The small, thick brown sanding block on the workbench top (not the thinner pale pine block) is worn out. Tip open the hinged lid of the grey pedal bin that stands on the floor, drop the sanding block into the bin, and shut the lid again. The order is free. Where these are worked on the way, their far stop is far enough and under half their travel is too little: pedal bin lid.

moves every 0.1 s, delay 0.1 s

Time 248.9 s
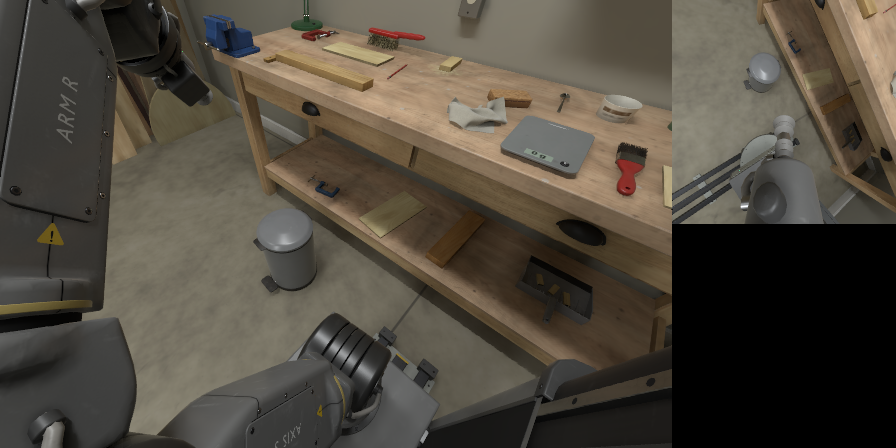C549 R451540345504577564577457547040e465550242

hold
R499505506499498500500
R498514515498496500500
R498523526497493501500
R497530534495491502500
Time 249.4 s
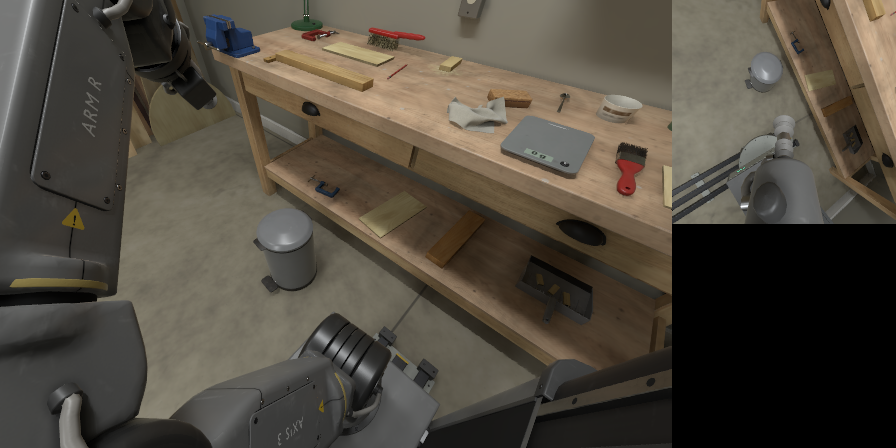C549 R451546352500579562574459553040e467547245

R497534538495490501500
R496536539495489501500
R496536539495489502500
R496536540495490502500
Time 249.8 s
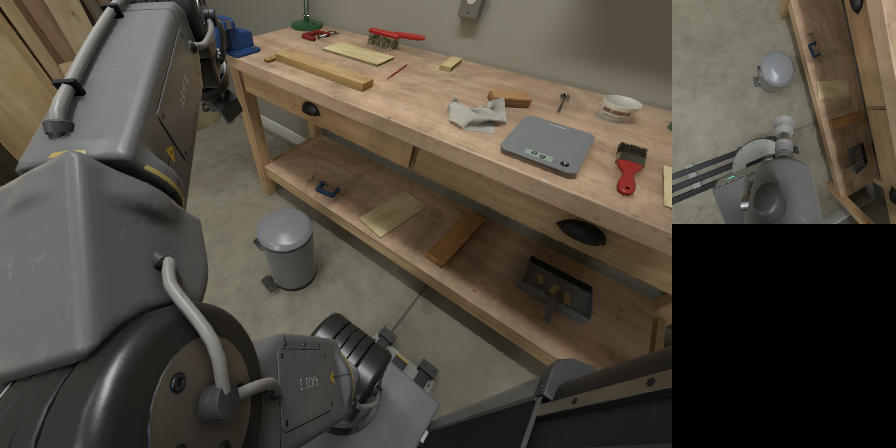C549 R449561369489583554565465567040e473539259

R496536540495490501500
R497537540495489501500
R497533534496490501500
R497526524497493501500
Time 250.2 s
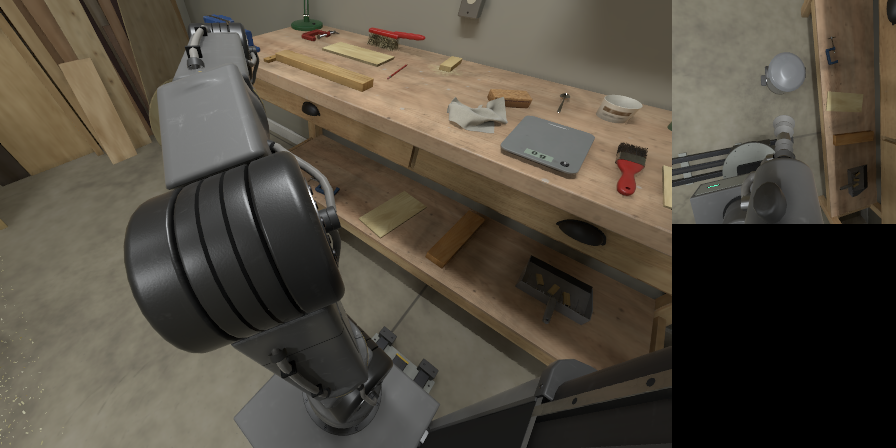C549 R448577386480587544555472579040e489533282

R496521519499495501500e556503551
R495522520499495501500
R492533521499494500500
R491543522500493500500
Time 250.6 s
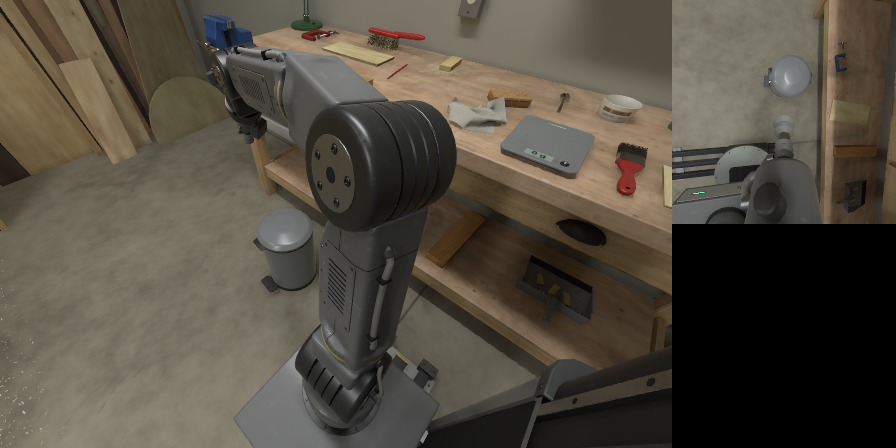C549 R445589394476588540548475584040e507536304

R490549519500494500500
R489550516501495499500e503516535
R488550513502496499500e496514529
R488551511503496499500e484510521
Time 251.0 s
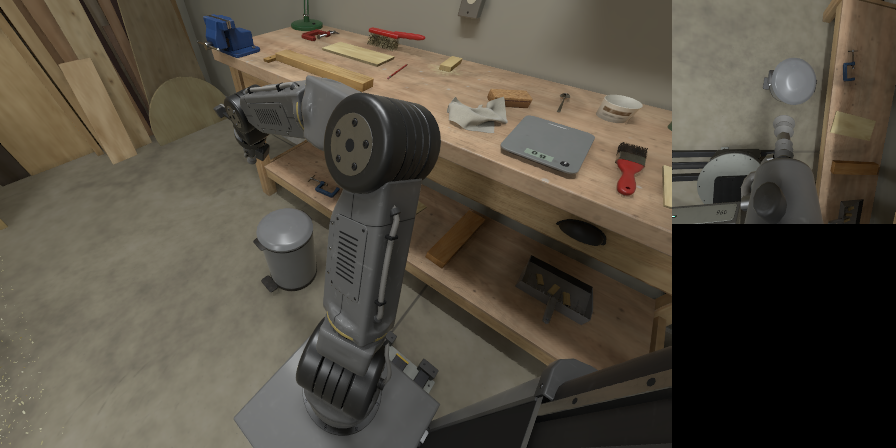C549 R439614403473588539539473588040e508543320

R487550508503496499500e476507517
R488550508503497499500e473508516
R488550507503498499500e470510515
R488550506503498499500e466512514
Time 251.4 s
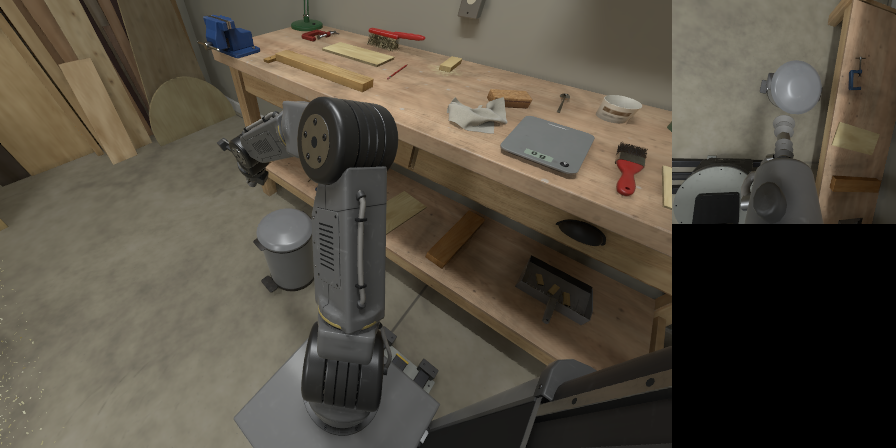C549 R434634405473587541535470589040e497547328

R488550505504498500500e462514512
R487550504504498500500e459517510
R487550503505499500500e455520508
R487550503506499500500e453523507
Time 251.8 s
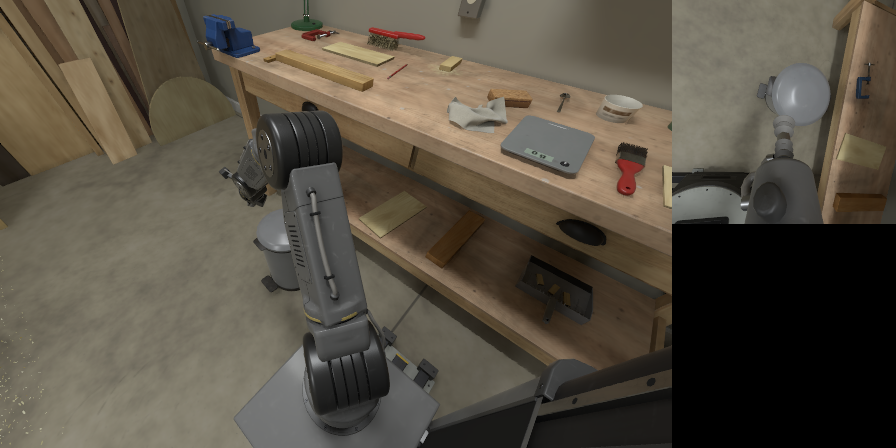C549 R428657407472585545532465588040e479555333

R487550501506499501500
R487550501507500502500e456532505
R487550500509501502500e457536504
R487550499509501502500e459540502
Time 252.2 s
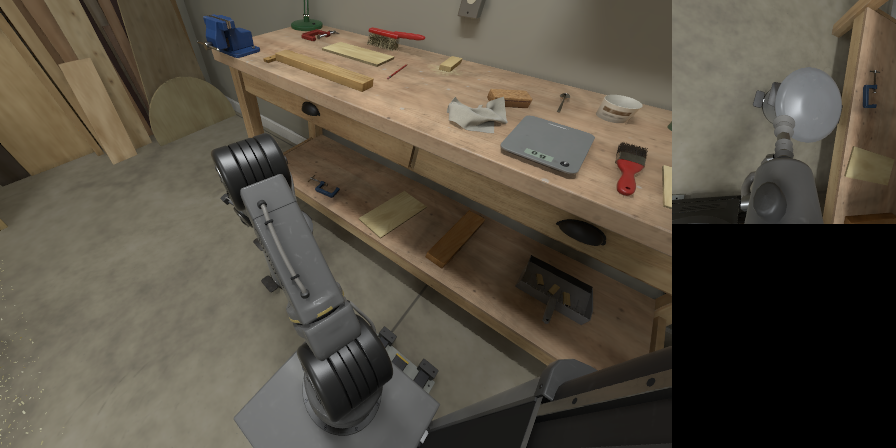C549 R421683407470579554532455583040e460569336

R489549499509500502500
R489545499509500502500
R492533499506501502500
R495520499504501502500
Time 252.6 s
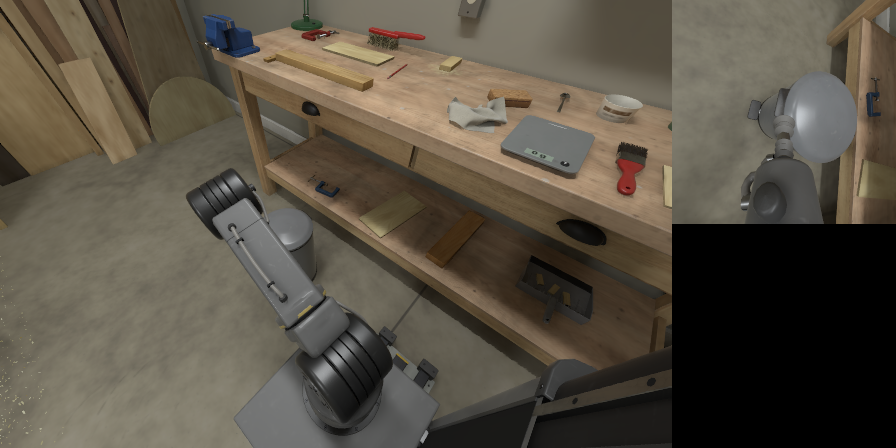C549 R417700407468572562533448578040e446586337

R497510500
R499505500
R500502500
hold
